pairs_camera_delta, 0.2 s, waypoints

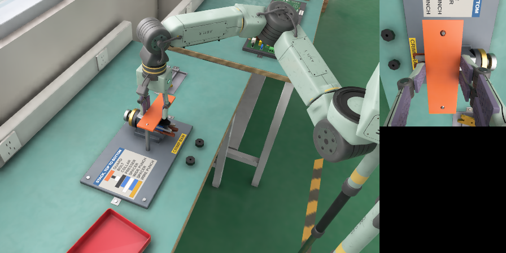R -103 -49 978, -6 70 71, -93 -30 21, 51. Base. Camera 806, 6 -70 -71

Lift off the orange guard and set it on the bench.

position x=+1 y=-9 z=-9 grip=-7
